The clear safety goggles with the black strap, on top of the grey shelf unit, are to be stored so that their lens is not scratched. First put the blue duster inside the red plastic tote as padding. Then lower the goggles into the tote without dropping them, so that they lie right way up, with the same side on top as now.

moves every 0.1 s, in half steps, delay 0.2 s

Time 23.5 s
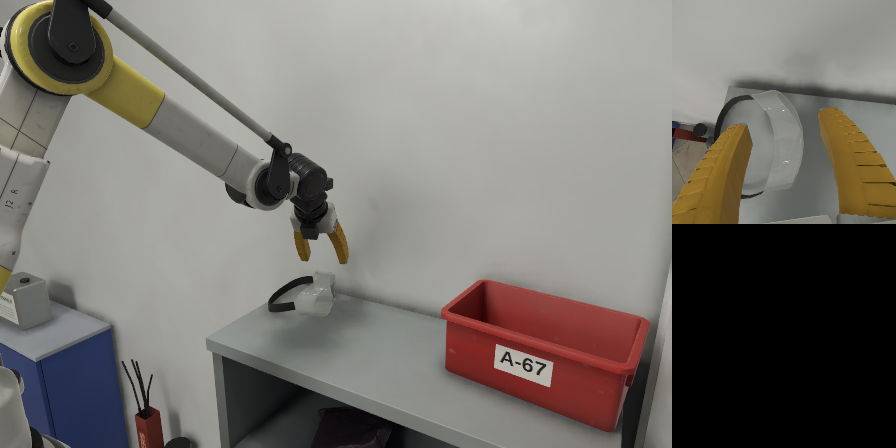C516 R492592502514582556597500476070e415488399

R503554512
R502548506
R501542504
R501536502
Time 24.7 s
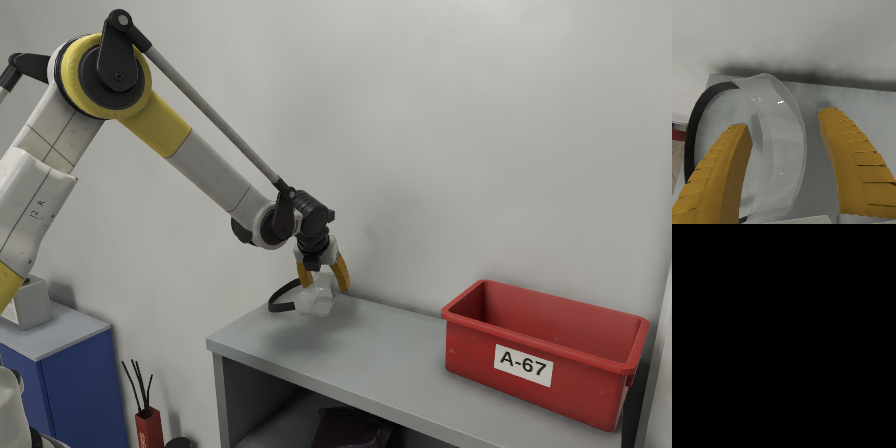C516 R492610504514582556597500476068e422496407

R500500500500500500460
R500500500500500500490
R500500500500500500490
R500500500500500500490
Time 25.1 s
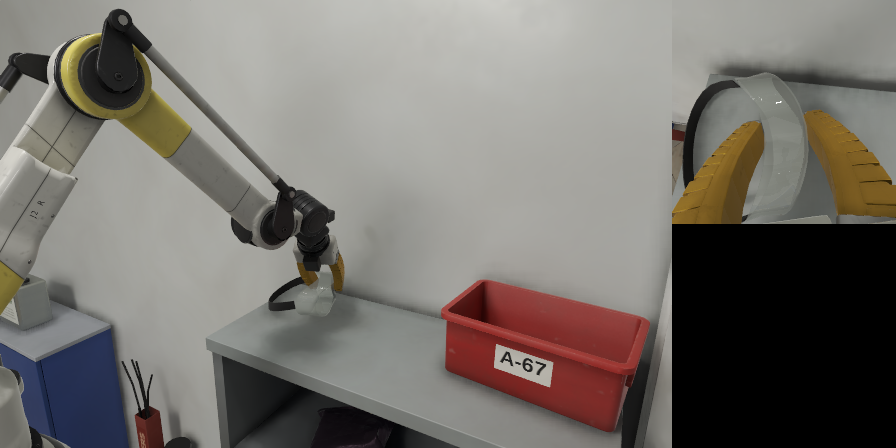C516 R492610504514582556597500476041e422495407

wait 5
R503474501
R504444499
R512422490500502500500
R523412480
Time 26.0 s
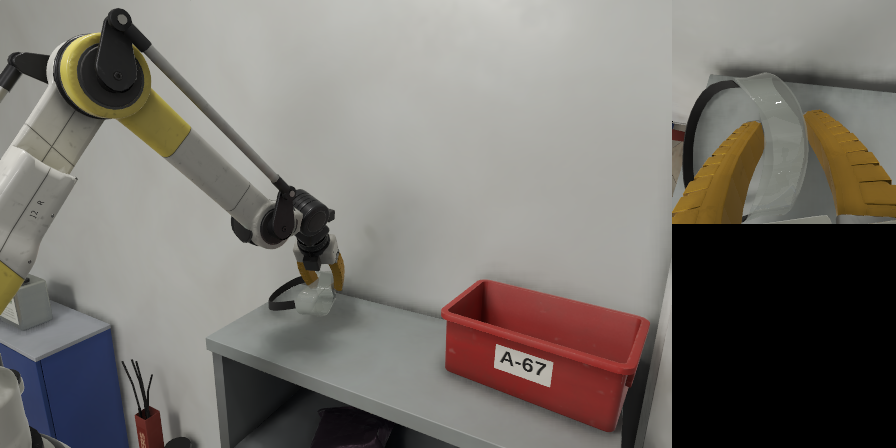C516 R493606504514582556597500476041e420493405

R536406474500504500500
R544408469500506500500
R554416462502508499500
R563426454502508499500
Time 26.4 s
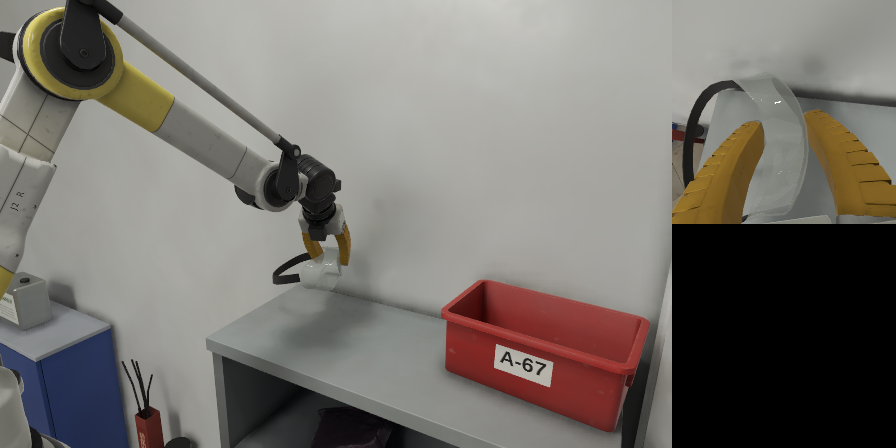C516 R498588500515583555597500474041e416488397

R577444445502510499500
R583466441502510499500
R588484438502512499500
R591494434500512500500
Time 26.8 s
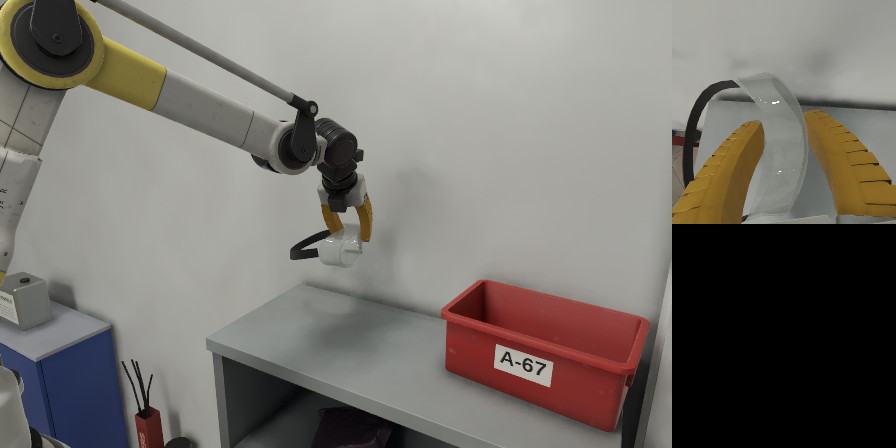C516 R512574490518582554595500468041e417486392

R589498432500512500500
R588500433499512498500
R587500436499512498500
R591500434499512498500
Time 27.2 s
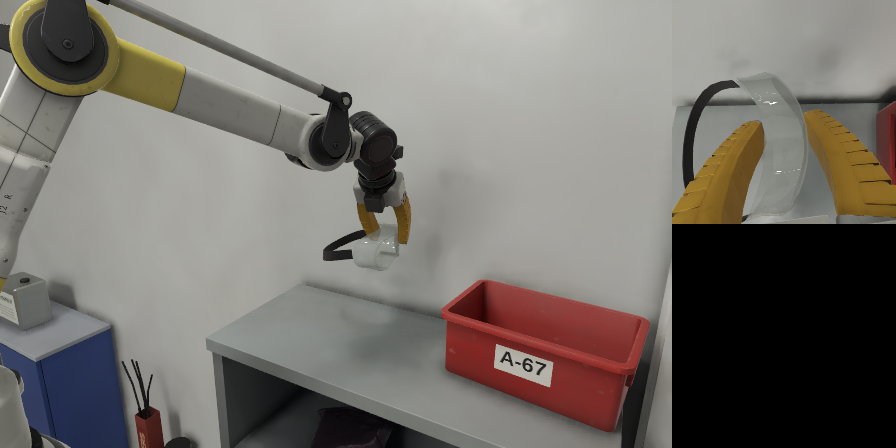C516 R530572476522582553592501461041e425489390

R589500435500512500500
R588502433500512500500
R588502433499512498500
R589504435501512497500
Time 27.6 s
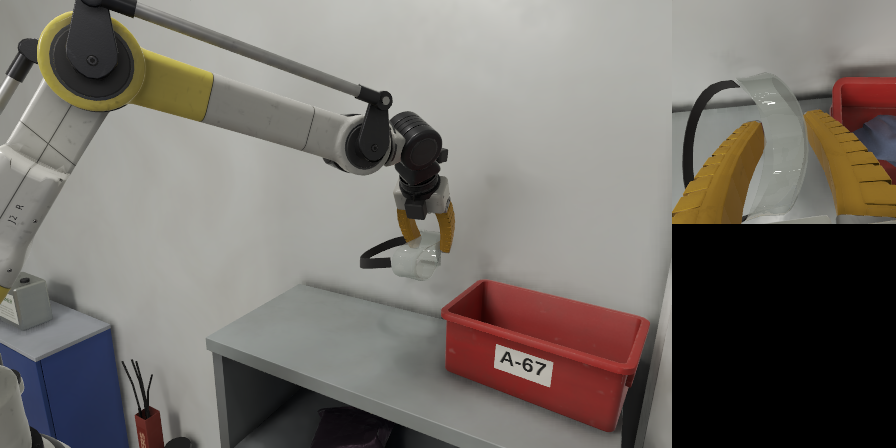C516 R549572462526582551588501453041e434495387

R589506435501512497500
R588508433500512500500
R586506434500512500500
R589506435499512498500
